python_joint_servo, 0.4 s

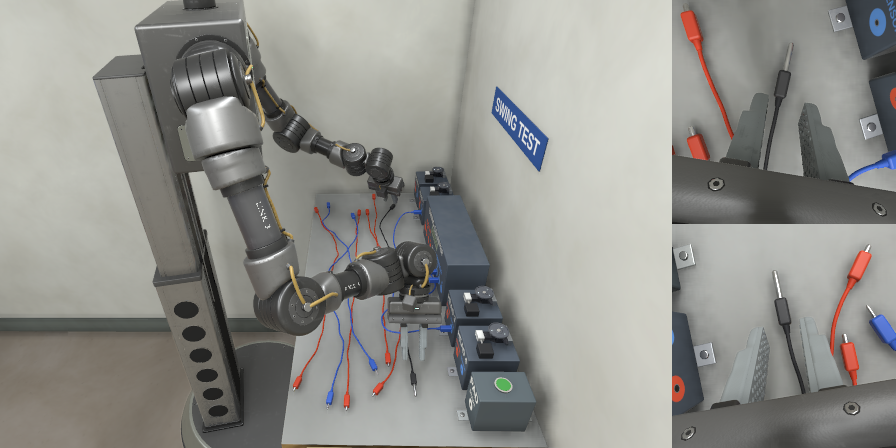R joints 9 27 -35 92 20 -106 113, 400 -392 837, -12 -49 -86, -97 23 0, 26. L joints 23 19 -49 81 12 -85 82, 543 259 836, 32 38 -87, 76 -65 -1, 26. Torso joints 916. Base. Camera 146 -963 1590, 13 82 -56, 98 -18 -3
right.servo_j([0.155, 0.472, -0.609, 1.601, 0.347, -1.857, 1.964])
right.gripper.move(0.026)
left.servo_j([0.393, 0.325, -0.858, 1.412, 0.202, -1.485, 1.433])
left.gripper.move(0.026)
torso.move(0.916)
base.move(0.000, 0.000, 0.000)

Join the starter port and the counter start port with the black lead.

right.servo_j([0.133, 0.453, -0.577, 1.523, 0.359, -1.771, 1.947])
left.servo_j([0.387, 0.310, -0.829, 1.312, 0.179, -1.380, 1.414])
